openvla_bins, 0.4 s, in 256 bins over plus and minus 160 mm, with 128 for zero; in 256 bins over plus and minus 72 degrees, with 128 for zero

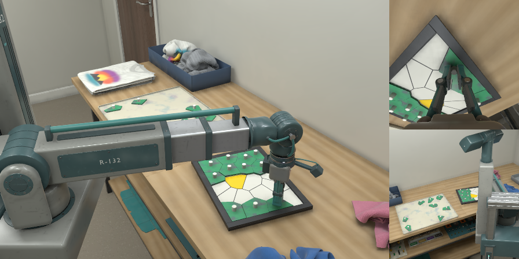R 234 194 1059, 4 86 50, -34 48 -81, 12. Base. Camera 743, -3 -87 -50

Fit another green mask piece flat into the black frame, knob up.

128 129 129 128 128 128 58 128 128 128
